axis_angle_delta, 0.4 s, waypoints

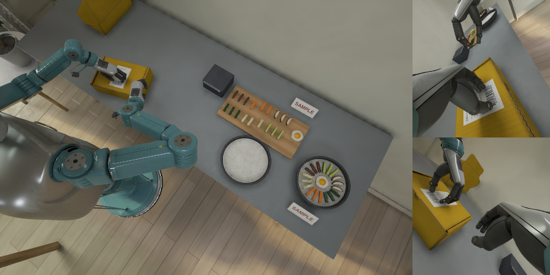R 452 -172 145, 39 9 -92, 87 29 40, 19, tips 15 30 124, 21 63 125, 4 63 125. L 486 3 97, 0 0 -100, -21 98 0, 35, tips 15 -22 124, 21 -72 125, 4 -72 125. Base. Camera 109 -642 1066, 24 13 -96, 33 -94 -5

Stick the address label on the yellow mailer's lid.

right position: 0.9 -5.2 0.2; rotation: -0.24 0.95 0.18 16.1; thumb: 0.0 0.0 0.0; index: 0.0 0.0 0.0; middle: 0.0 -0.1 0.0
left position: -0.1 0.2 1.8; rotation: -0.24 -0.13 0.96 0.5; gripper: 3.5; thumb: 0.0 0.0 0.0; index: 0.0 0.0 0.0; middle: 0.0 0.0 0.0
base: 0.0 0.0 0.0
